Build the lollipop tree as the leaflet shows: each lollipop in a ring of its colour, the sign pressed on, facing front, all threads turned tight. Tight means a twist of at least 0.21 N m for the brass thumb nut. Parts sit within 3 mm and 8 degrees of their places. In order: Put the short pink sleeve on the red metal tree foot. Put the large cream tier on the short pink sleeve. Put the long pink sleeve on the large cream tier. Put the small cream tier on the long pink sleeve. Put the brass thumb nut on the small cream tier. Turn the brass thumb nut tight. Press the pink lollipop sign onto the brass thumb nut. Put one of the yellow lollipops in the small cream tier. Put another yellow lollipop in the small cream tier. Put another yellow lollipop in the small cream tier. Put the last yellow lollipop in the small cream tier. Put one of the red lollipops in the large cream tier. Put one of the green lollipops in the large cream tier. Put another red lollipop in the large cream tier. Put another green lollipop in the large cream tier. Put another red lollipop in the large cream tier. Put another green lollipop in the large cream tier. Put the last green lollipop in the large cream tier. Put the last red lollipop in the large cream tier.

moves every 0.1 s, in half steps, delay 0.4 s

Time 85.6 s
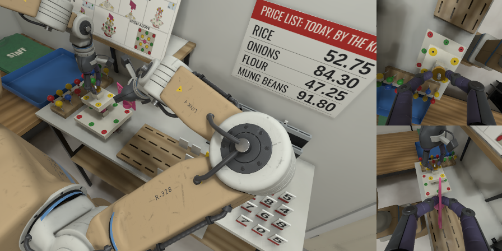C551 R470611372453572552574500567000t500493645i500508646e530551286 L434634403500600500491500400023t500520645i500480646e381544382

L495498497500490500500t500502500i500498500
L495498497500480500500t500504500i500497500
L496498500500446500500t500504500i500497500
L498498499500412500500
L498498499500394500500t500502500
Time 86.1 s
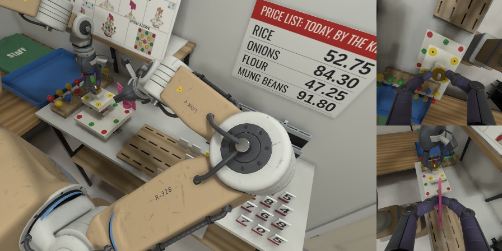C551 R470611372453572552574500567000t500493645i500508646e530551286 L434634402500600500492500400026t500521646i500478647e381544382

L498498499500390500500t500502500i500499500
L496498498500388500500
L496498498500388500500
L496498498502390501500t500501500
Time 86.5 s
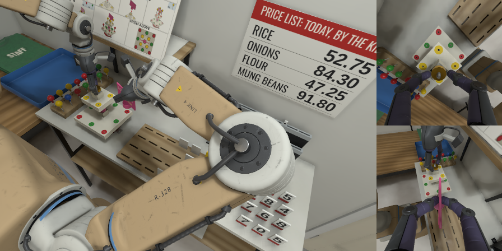C551 R469611372453572552574500567000t500493645i500508646e530551286 L434634402500600500535500406033t500525646i500475647e381545384

L498498499502388501500
L498498499500388500500
L496498498500388500500e501514512
L496498498500388500500
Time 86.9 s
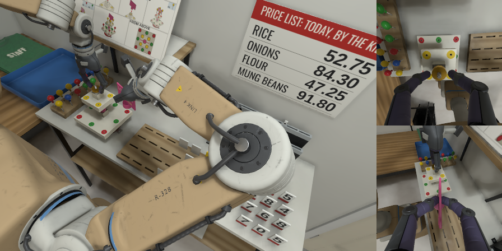C551 R470611372453572552574500567000t500493645i500508646e530551286 L434634403500600499591500459035t500526646i500474647e380549388

L497498496502388501500e504502500
L499498497502390501500
L499498497500388500500e504496495
L498498499501388498500
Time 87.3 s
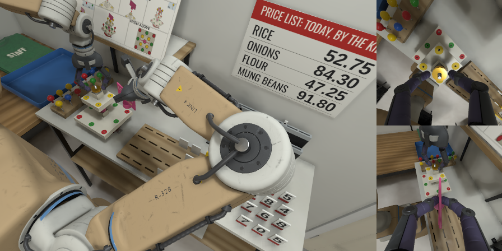C551 R470611372453572552574500567000t500493645i500508646e530551286 L434634403500600500593500536036t500527646i500474647e380552391

L496498498500388500500e502498496
L496498498500388500500
L496496498500390500500e503500499
L496496498500388500500e504498497
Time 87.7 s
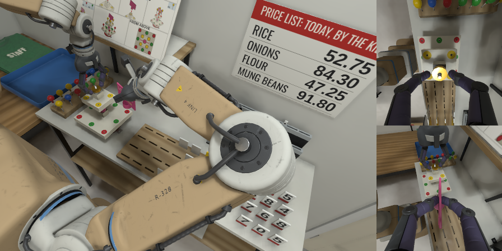C551 R470611372453572552574500567000t500493645i500508646e530551286 L434634403500600500541500591036t500527646i500474647e381553392

L496498498500390500500e504500497
L499498497500390500500e504504500
L498498499501390498500e504504502
L496498498500390500500e503500499
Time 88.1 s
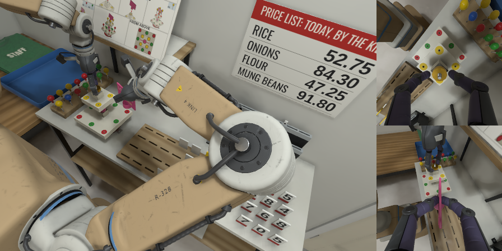C551 R470611372453572552574500567000t500493645i500508646e530551286 L434634403500600500463500593036t500527646i500474647e380553392

L496498498500390500500
L499498497500390500500e504502500
L498498499500388500500e503502499
L496498498500388500500e504498497
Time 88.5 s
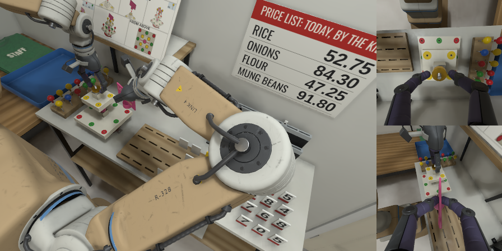C551 R470611372453572552574500567000t500493645i500508646e530551286 L434634403500600500408500539036t500527646i500474647e380552391

L496498498501396498500
L496498498503434499500
L496498498500472500500
hold
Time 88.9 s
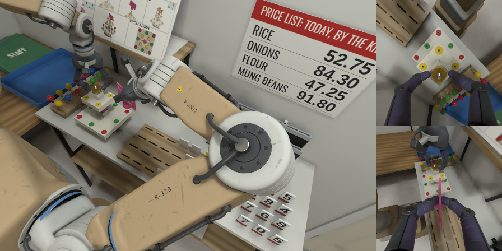C551 R470611372453572552574500567000t500493645i500508646e530551286 L434634403500600500407500463036t500527646i500474647e380552391

hold
L499498497500502500500t500496501i500506500
L499498497500504500500
L496498498500508500500t500495500
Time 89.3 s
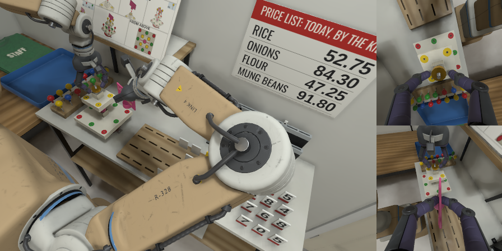C551 R469611372453572552574500567000t500493645i500508646e530551286 L434634403500600500429500430036t500527646i500474647e380553392

L496498498500512500500t500494500i500501500
L496498498500518500500t500494500
L496498498500530500500t500499499i500503499
L498498499501560498500t500492497i500516495
